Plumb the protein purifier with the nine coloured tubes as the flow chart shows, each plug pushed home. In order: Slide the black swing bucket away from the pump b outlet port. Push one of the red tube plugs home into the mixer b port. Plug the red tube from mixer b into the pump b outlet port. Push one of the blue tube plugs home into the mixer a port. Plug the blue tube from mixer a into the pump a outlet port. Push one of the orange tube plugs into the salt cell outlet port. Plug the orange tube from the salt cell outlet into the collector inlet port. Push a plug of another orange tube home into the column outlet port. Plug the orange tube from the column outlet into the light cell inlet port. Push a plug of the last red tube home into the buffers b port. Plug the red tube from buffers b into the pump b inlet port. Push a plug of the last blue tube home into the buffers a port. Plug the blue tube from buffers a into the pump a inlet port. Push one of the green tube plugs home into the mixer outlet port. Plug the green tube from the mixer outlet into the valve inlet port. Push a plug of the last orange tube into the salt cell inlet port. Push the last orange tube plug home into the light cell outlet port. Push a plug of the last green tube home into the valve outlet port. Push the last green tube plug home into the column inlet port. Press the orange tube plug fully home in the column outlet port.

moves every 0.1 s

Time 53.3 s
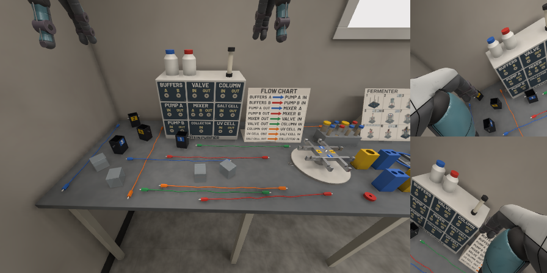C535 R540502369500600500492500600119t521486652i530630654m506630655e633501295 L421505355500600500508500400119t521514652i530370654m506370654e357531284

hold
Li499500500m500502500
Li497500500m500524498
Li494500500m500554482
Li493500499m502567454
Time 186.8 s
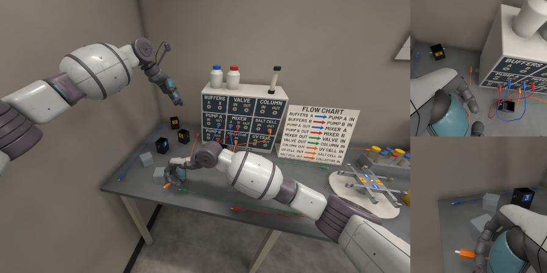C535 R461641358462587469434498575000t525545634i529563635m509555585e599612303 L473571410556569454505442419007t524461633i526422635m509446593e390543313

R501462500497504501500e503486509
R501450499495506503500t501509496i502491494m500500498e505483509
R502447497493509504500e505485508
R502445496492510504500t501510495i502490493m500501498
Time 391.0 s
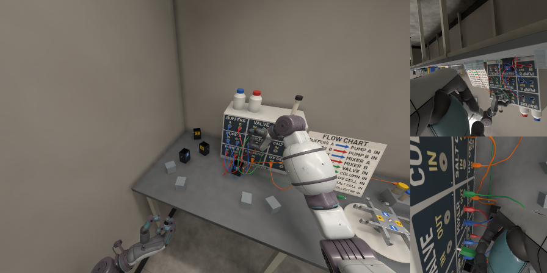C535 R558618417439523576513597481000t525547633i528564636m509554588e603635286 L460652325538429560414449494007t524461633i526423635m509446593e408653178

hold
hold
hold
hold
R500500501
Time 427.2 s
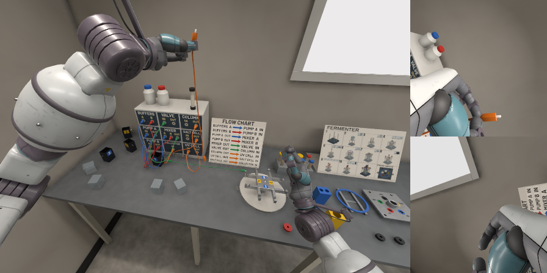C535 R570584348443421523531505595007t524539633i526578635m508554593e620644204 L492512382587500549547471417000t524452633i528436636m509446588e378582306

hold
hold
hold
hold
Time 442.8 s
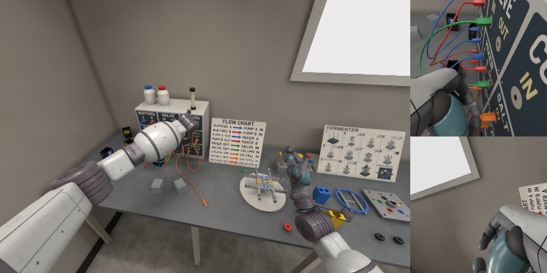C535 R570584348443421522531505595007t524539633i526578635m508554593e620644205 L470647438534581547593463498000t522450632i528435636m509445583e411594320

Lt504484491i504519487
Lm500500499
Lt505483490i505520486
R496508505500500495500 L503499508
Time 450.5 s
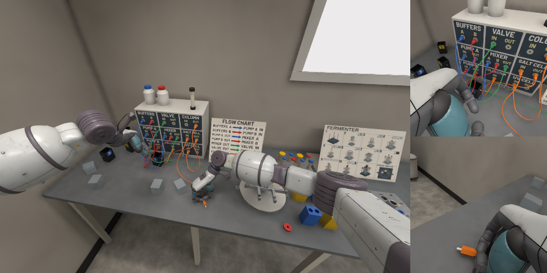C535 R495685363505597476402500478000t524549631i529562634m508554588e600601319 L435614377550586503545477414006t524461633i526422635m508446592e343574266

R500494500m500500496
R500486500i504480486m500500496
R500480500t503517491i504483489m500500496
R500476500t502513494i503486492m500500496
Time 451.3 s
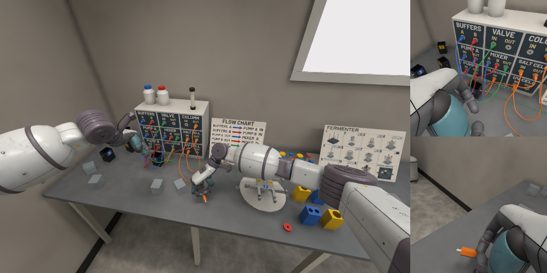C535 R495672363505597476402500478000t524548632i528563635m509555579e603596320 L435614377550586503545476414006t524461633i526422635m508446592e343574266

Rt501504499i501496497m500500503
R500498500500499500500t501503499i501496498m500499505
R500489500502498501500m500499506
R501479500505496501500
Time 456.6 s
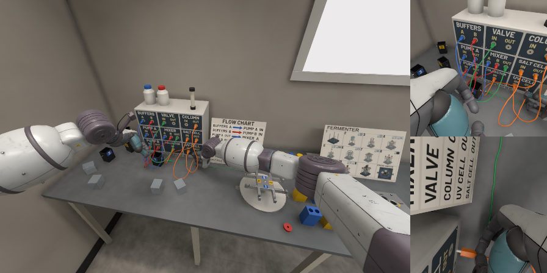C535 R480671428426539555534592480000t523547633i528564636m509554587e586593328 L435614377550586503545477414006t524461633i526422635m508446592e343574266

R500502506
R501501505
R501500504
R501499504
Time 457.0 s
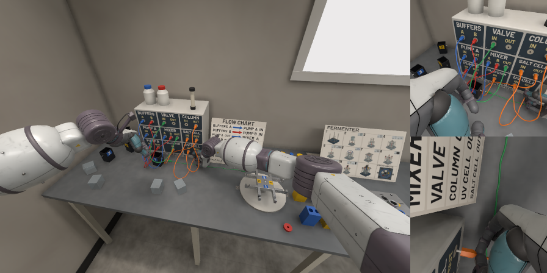C535 R480671430426539555534592480000t523547633i528564636m509554587e585593328 L435614377550586503545476414006t524461633i526422635m508446592e343574266

hold
hold
R503498502
R504496502
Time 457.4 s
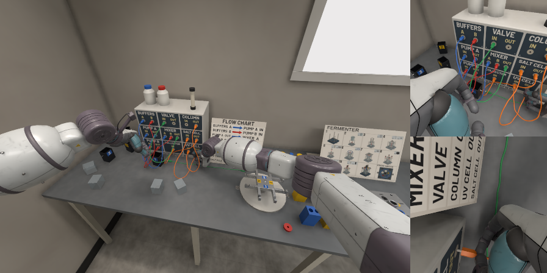C535 R480671431426539555534592480000t523547633i528564636m509554587e585593328 L435614377550586503545477414006t524461633i526422635m508446592e343574266

R504496502m500500501
hold
Ri501495496
Rt502505498i501494496
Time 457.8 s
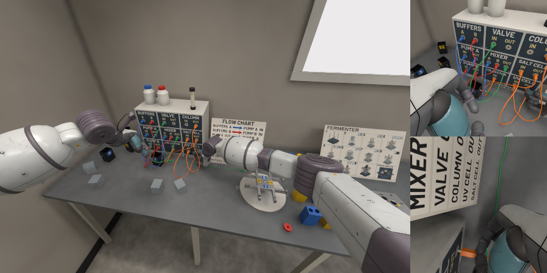C535 R481670431426539555534592480000t523547633i528564636m509554588e586593328 L435614377550586503545477414006t524461633i526422635m508446592e343574266

Rt502506498
R502500500i501493496m500500499
R502500498t502507497
R501501497i502492495
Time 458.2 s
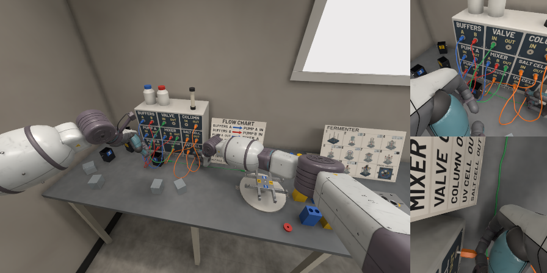C535 R481670431426539555534592480000t523548633i528564636m509554588e586593328 L435614377550586503545477414006t524461633i526422635m508446592e343574266

R499501496t501504499i501494497
Ri501495497
hold
Rm500500499
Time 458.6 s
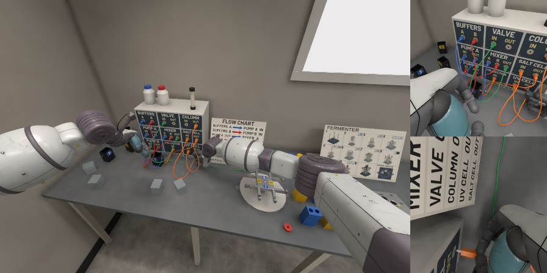C535 R481670429426539555534592480000t523547633i528564636m509554587e587593328 L435614377550586503545476414006t524461633i526422635m508446592e343574266

hold
R500500500
R497501500
R495502501m500500501
R496501502
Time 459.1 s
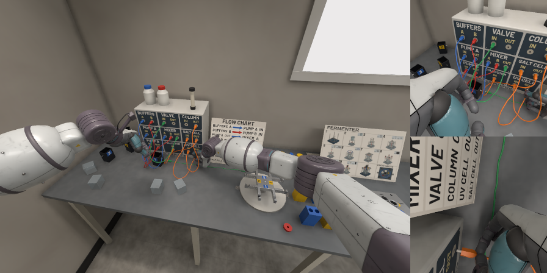C535 R480671430426539555534592480000t523547633i528564636m509554587e586593328 L435614377550587503545477414006t524461633i526422635m508446592e343574266

R499500504t502505498i501494496m500501500
R501499504m500500499
R501500504t502506497i501493495m500500498
Rt501504498i501495497
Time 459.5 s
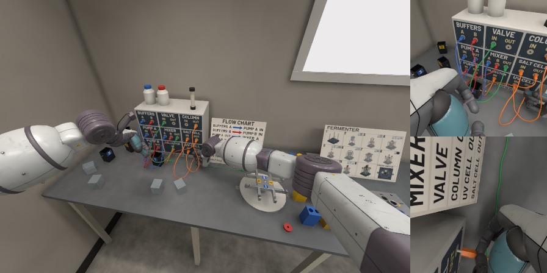C535 R480671431426539555534592480000t523548633i528564636m509554586e585593328 L435614377550586503545477414006t524461633i526422635m508446592e343574266

hold
R502498502t501505498i501494496
R504497502t502506498
R504497502i502493496m500500501
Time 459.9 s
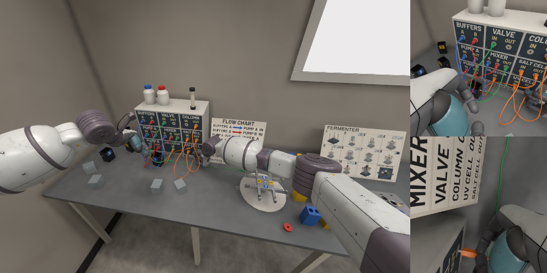C535 R480670431426539555534592480000t523548633i528565636m509554585e585593328 L435614377550586503545477414006t524461633i526422635m508446592e343574266

Rt502504499i501495497
Rm500500502
Rt501504498m500500502
hold
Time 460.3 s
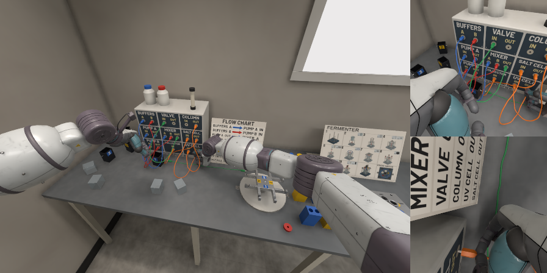C535 R481670431426539555534592480000t523548633i528565636m509554587e585593328 L435614377550586503545477414006t524461633i526422635m508446592e343574266

R502500505
R503500508m500500501
R504500511t502503499
R505499513
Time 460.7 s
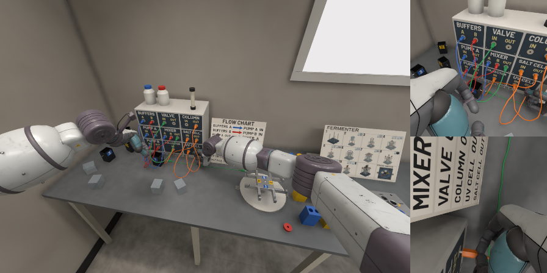C535 R481670432426539555534592480000t522548633i528565636m509554588e585593329 L435614377550586503545477414006t524461633i526422635m508446592e343574267

R505499514t503504499
R506499515t504504498i502493496
R506499514
hold
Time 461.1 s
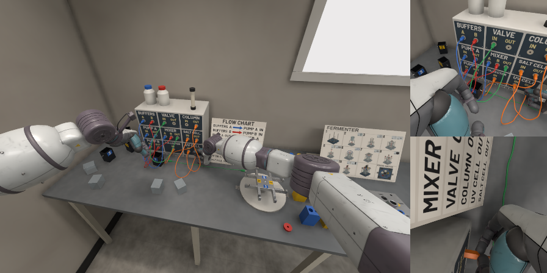C535 R482670435426539555534592480000t519547632i528566636m509554588e583593329 L435614377550586503545477414006t524461633i526422635m508446592e343574267

Rt506506498i501491495m500500499
hold
Lt500502500i500498500
R503500504t507508498i502490495m500500499
R502501500i502490495 Lt500502500
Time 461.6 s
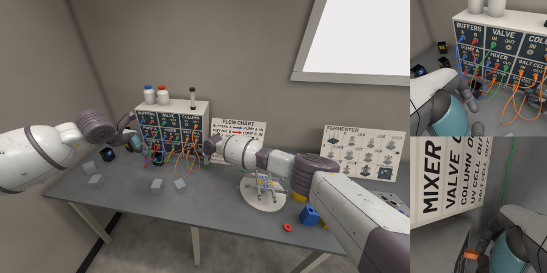C535 R482670435426539555534592480000t519548633i529566636m509554587e584593329 L435614377550586503545477414009t524462633i526421635m508446592e343574267

R502501500t506504498i501495496m500500501
Rt504497500i498504498m500500504
Rt504492501i497511499m500500506
R502500502t504491501i498512500
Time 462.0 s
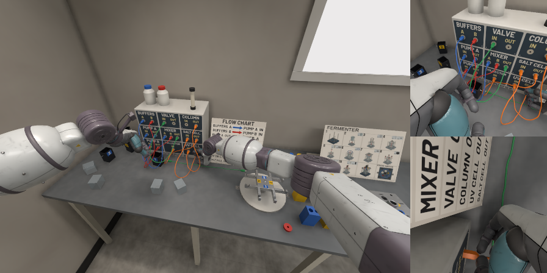C535 R482670434426539555534592480000t520545633i528569635m509554591e584593329 L435614377550586502545476414009t524463633i526420635m508446592e343574266

Rt505492501
hold
Rt501500500
hold
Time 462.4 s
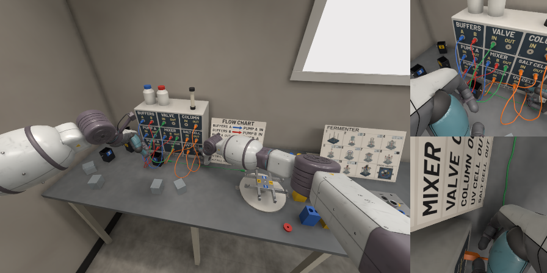C535 R482671434426539555534592480009t525537634i526578635m509554593e584593328 L435614377550587502545476414009t524463633i526420635m508446592e343574266

Rt499502500
hold
hold
R501499500
R505497499
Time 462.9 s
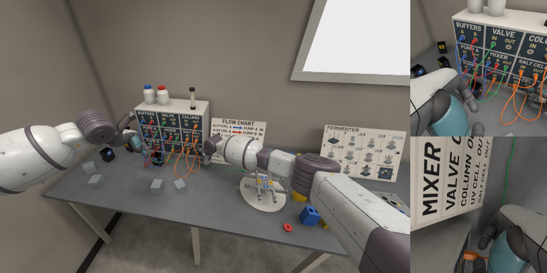C535 R482670434426539555534592480007t524539634i526578635m509554593e584593328 L435614377550586502545476414009t524463633i526420635m508446592e343574266

R512495498 L502500501499500499500
R523494493 L515501505495497497500
R533493488501500502500e537494489 L530503511490495495500
R542488485501500505500 L544506514486493496500
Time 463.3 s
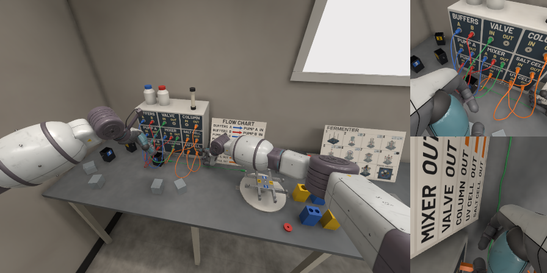C535 R491668432426538555533592481007t524539634i526578635m509554593e594591326 L442615379554584498547468418009t524463633i526420635m508446592e347577273

R546482483502500508500 L551507514484492498500
R546475483503500508500 L555508512484492501500
R544471484503500508500 L555509510484492505500
R543467487503501507500 L556510507487491509500
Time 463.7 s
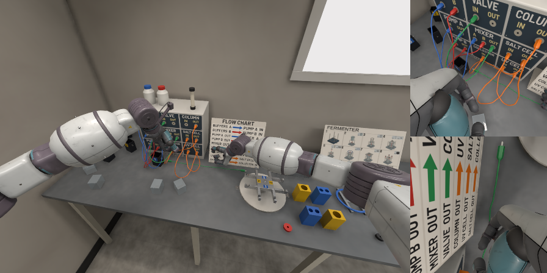C535 R512656424423527558522596485007t524539634i526578635m509554593e616588315 L466619384554583484558450436010t524463633i526420635m508446592e365580295

R544468489502501506500 L555513507490491513500
R545469491502501505500e539483475 L554516507494492516500
R546470491502501503500 L553517508499493518500
R546471491501502501500 L552519509505494517500e559487537
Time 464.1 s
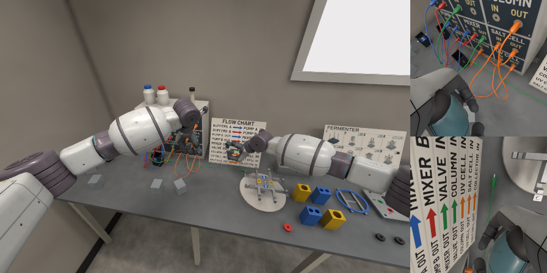C535 R529644420423521560516598487007t524539634i526578635m509554593e633582304 L486625387539591483573458446010t524463633i526420635m508446592e391579315

R547471491500502500500 L549520511509495516500e556482531
R548473491499502499500 L546520514514498514500e553489524
R548476490499503498500 L546522516517500511500
R549480488498503497500 L545525517518503507500
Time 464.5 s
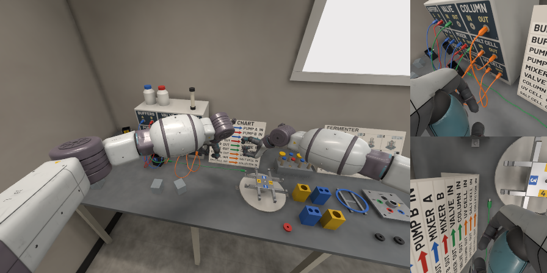C535 R552632416427523564518597485007t524539634i526578635m509554593e646574294 L508636394519598504581487443010t524463633i526420635m508446592e414575327

R550478489497503497500 L545524519518506504500e537494511
R550479487496503497500 L543524519518508501500e531494508
R550482485495504496500 L541525519517510498500
R550485483494504496500 L539529517515513496500
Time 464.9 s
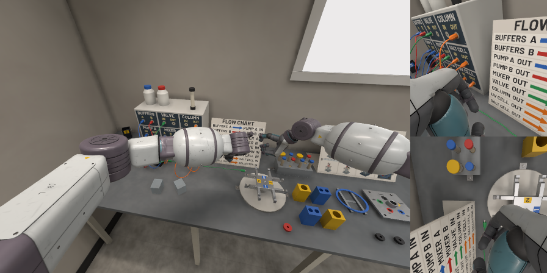C535 R571625411431530566521595479007t524539634i526578635m509554593e655566282 L524644402518596523575501434010t524463633i526420635m508446592e429575330

R549485482494504496500 L538529517513515495500
R549486481494504496500 L535532515510516494500
R548488479493504496500 L533536513508517493500
R547489477493504496500 L530540512505518493500
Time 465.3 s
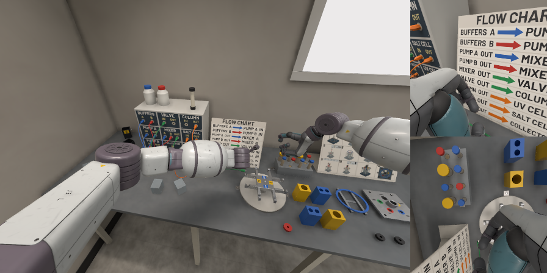C535 R595619401438541567525591468007t524539634i526578635m509554593e662560271 L542659410533590530556507418010t524463633i526420635m508446592e436582329

R544490477493505497500 L526543510503517494500
R537493479493504498500 L519538508501513495500
R528495483494503499500 L513533505500508496500
R515498491 L508525503
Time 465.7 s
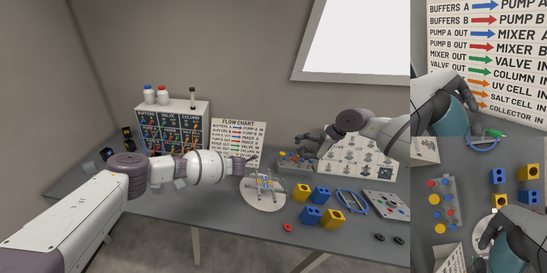C535 R610616393443548566526587459007t524539634i526578635m509554593e666556262 L550674413542587525543505410010t524463633i526420635m508446592e441590327

R505500498 L506520501501502499500
L502512501
R499500501500500499500
hold
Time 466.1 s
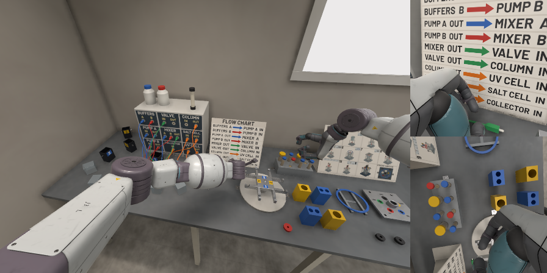C535 R610616393443549566526587459007t524539634i526578635m509554593e666555261 L552678413542587525542506409010t524463633i526420635m508446592e443593325

hold
hold
hold
L506509505498502499500i500501500
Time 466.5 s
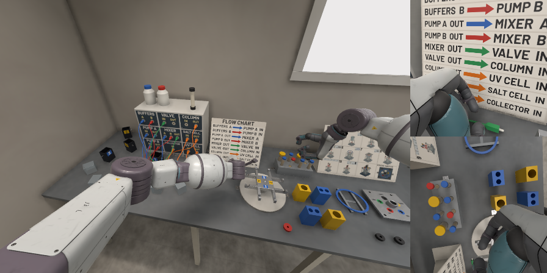C535 R610616393443549566527587459007t524539634i526578635m509554593e666555261 L552679413543587525541506409010t524463633i526420635m508446592e443594325

L511517509496504499500
L509519507497504499500
L503515503
L500511500
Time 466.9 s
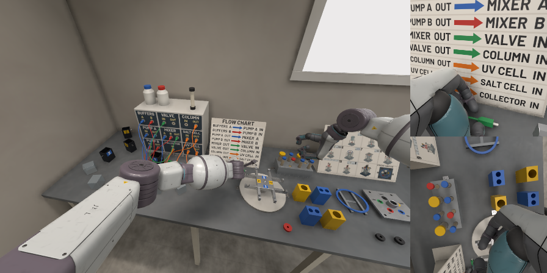C535 R610617393443549566527587459007t524539634i526578635m509554593e666555261 L555686415545587520537502407009t524463633i526421635m508446592e449596324

L500506499
Lt500497500i500503500
Lt499497501i500505500
hold
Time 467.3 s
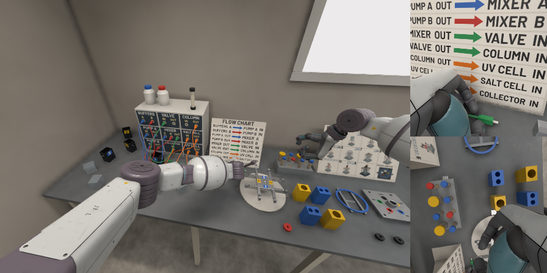C535 R610616393443549566527587459007t524539634i526578635m509554593e666556262 L555686415545587520537502407005t525460632i526424635m508446592e449597324

L499504502t499498501i501505500
Lt499498501i501505500
Li501505500
Lt498497501i500505500
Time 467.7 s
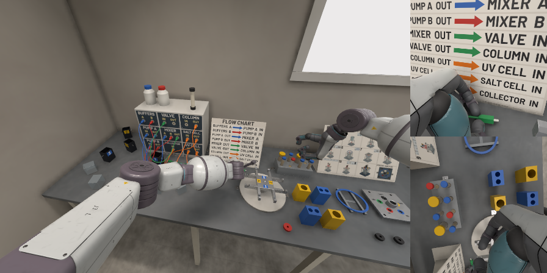C535 R610616393443549566527587459007t524539634i526578635m509554593e666555262 L555686415545587519537501407002t526459633i527429635m508446592e449597324

Lt498496501i500505500
Li500505500
Lt499499500i501505499
Lt499496499i501504498
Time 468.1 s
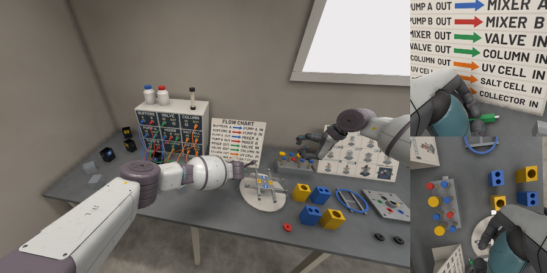C535 R610616393443549566527587459007t524539634i526578635m509554593e666555262 L555686416545587520537502407000t525459633i528433636m508446592e449596324

Lt499495498i501505497m500500498
L499502501t499494498i501505497m500500497
L499498502t499493498m500500497
L500491502i501506497m500500497
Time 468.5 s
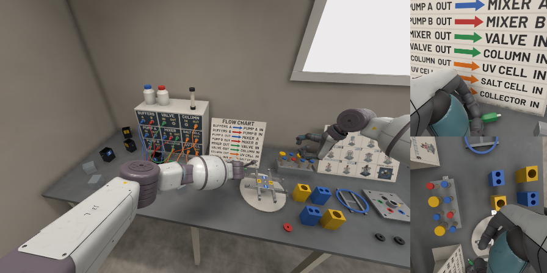C535 R610616393443549566527587459007t524539634i526578635m509554593e666555261 L555685415545587520538502407000t524455632i528436635m509446590e449596324

L500483501t500494498i501505497
L500477499i501506497m500500497
L500474498t500493498i501507497m500500497
L500479500t501493498i502507496m500500496
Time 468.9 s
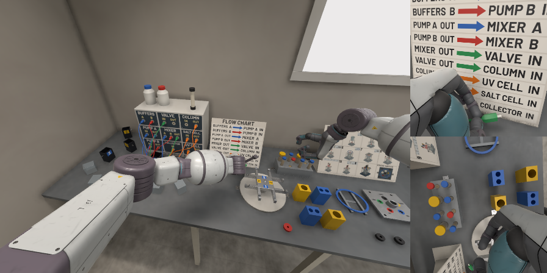C535 R610616393443549566527587459007t524539634i526578635m509554593e666555261 L555675415545587520538502407000t524454632i528436635m509446586e446592326

L500490501t501492497i502508495m500500496
L500499500t501491496i502509494
Li501510494m500499497
Lt500490496
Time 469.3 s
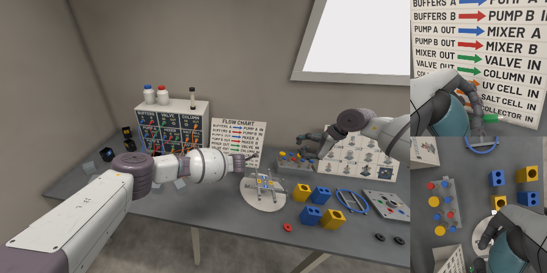C535 R610616393443549566527587459007t524539634i526578635m509554593e666555261 L554674415545587520538502407000t526454633i534438635m509445582e445590326

Lt500490495i498510493m500499498
Lt499489495i495509494m500500498
Lt501489495i497510493m500500498
Lt502489495
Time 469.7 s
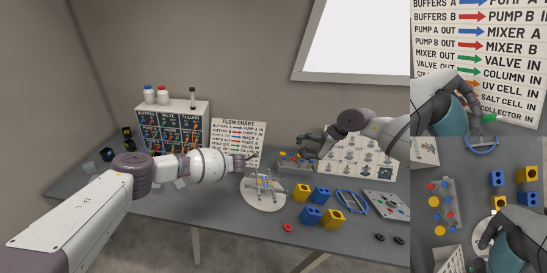C535 R610616393443549566527587459007t524539634i526578635m509554593e666555261 L555674415545587520538502407000t522453632i528437636m509445579e445590327

Li501512492
hold
hold
L499482498
L497464495
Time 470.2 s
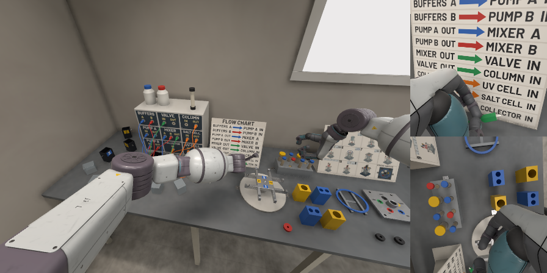C535 R610616393443549566527587459007t524539634i526578635m509554593e666555261 L554672415545587520538502407000t522453633i528437636m509445579e444589327

L493452489500499500500t504488494i503513491
L489454480499499500500t504485492i503515489
L488454476499499499500t505484491i504516488
L487453476499499499500i504517488
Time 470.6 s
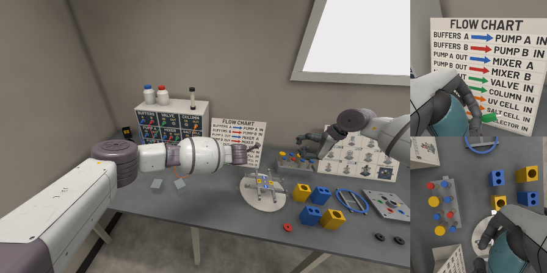C535 R610616393443549566527587459007t524539634i526578635m509554593e666555261 L551652408545587521539502408000t522453632i528437636m509445579e433579330

L487454476498499499500t504483491m500500501
L487454475498498499500i504518487
L489453474498498499500t505482491
L492454473498498499500t505481490i504519486m500500501
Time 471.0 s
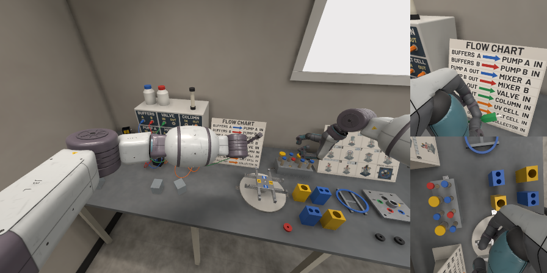C535 R610616393443549566527587459007t524539634i526578635m509554593e666555261 L545632397546586521542500409000t522452632i528437636m509445580e422569330

L495454472498497499500
L497455470498497498500t505480489i504520485
L501455470497497498500
L503456469497496499500t505480488i504521484
